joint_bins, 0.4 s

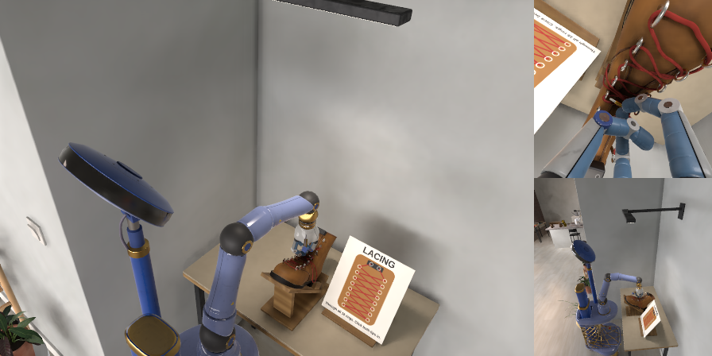R joints -5 11 -11 93 2 72 -96, 499 -32 1023, 7 0 -100, 0 100 0, 13, tips 0 28 100, 9 2 135, -6 2 135. Torso joints 432. Base. Camera -517 -618 2174, 65 50 -57, 62 -79 2

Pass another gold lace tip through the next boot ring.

111 101 136 173 79 51 183 0 128 128 128 128 128 128 128 128 128 128 128 128 128
